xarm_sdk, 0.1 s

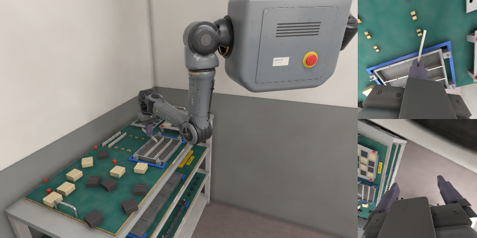R 560 -173 399, 0 0 -100, 0 -100 0, 94. L 387 427 77, 4 2 -100, 43 -90 0, 2. Base. Camera -725 455 656, 90 -15 -41, -18 -98 -3
right.set_servo_cartesian([559.8, -173.2, 399.2, -180.0, 0.0, 0.0])
right.set_gripper_position(850)
left.set_servo_cartesian([386.8, 427.4, 77.3, -180.0, -2.7, 25.6])
left.set_gripper_position(20)
base.move(0.0, 0.0, 0.0)

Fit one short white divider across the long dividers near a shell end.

right.set_servo_cartesian([559.8, -173.0, 399.1, -180.0, 0.0, 0.0])
left.set_servo_cartesian([378.7, 405.6, 76.3, -181.1, -2.4, 34.7])
left.set_gripper_position(3)
